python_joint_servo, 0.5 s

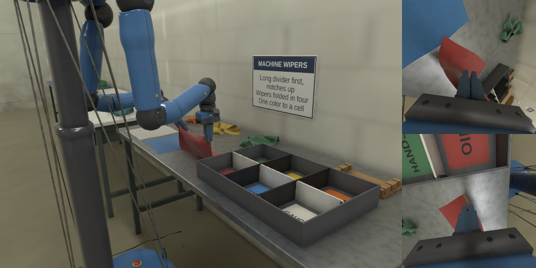R joints -19 -3 110 0 -107 -71, 392 -106 129, 0 0 -100, -100 0 0, 2. L joints -1 -22 116 27 -67 -138, 396 113 120, 43 -44 -79, 56 -56 62, 6. Torso joints 816. Base. Camera -264 -1117 512, 50 82 -29, 85 -53 -5
right.servo_j([-0.336, -0.058, 1.925, 0.002, -1.866, -1.232])
right.gripper.move(0.002)
left.servo_j([-0.024, -0.380, 2.026, 0.479, -1.176, -2.411])
left.gripper.move(0.006)
torso.move(0.816)
base.move(0.000, 0.000, 0.000)

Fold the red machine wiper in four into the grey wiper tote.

right.servo_j([-0.339, -0.056, 1.911, 0.001, -1.853, -1.269])
right.gripper.move(0.000)
left.servo_j([-0.085, -0.441, 2.013, 0.426, -1.065, -2.320])
left.gripper.move(0.000)
